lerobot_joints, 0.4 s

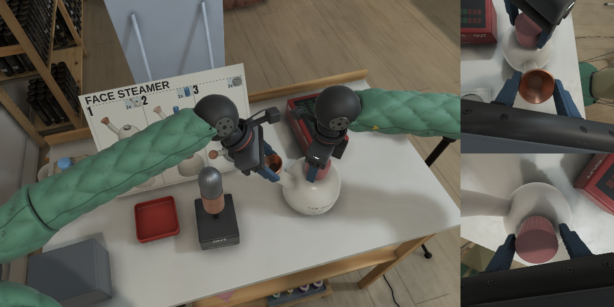R joints 106 28 -87 111 -74 94 -153, 641 33 135, 0 0 -100, 84 -53 0, 70. L joints 116 60 -97 122 127 -66 147, 611 151 189, -3 -58 -82, -100 5 0, 52. Torso joints 460. Base. Camera 204 240 824, 58 1 -82, -3 -100 -3
{"right_j1.pos": 105.5, "right_j2.pos": 27.7, "right_j3.pos": -87.5, "right_j4.pos": 111.4, "right_j5.pos": -74.1, "right_j6.pos": 93.8, "right_j7.pos": -153.1, "right_grip.pos": 64, "left_j1.pos": 115.8, "left_j2.pos": 59.8, "left_j3.pos": -96.8, "left_j4.pos": 122.0, "left_j5.pos": 127.2, "left_j6.pos": -65.9, "left_j7.pos": 146.9, "left_grip.pos": 47, "t1.pos": 460.2, "forward.pos": 0.0, "left.pos": 0.0, "turn_left.pos": 0.0}

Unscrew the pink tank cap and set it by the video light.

{"right_j1.pos": 106.7, "right_j2.pos": 27.7, "right_j3.pos": -88.7, "right_j4.pos": 111.5, "right_j5.pos": -73.4, "right_j6.pos": 92.8, "right_j7.pos": -136.9, "right_grip.pos": 64, "left_j1.pos": 115.8, "left_j2.pos": 59.8, "left_j3.pos": -96.8, "left_j4.pos": 122.0, "left_j5.pos": 127.2, "left_j6.pos": -65.9, "left_j7.pos": 147.0, "left_grip.pos": 40, "t1.pos": 460.3, "forward.pos": 0.1, "left.pos": -0.1, "turn_left.pos": 0.0}
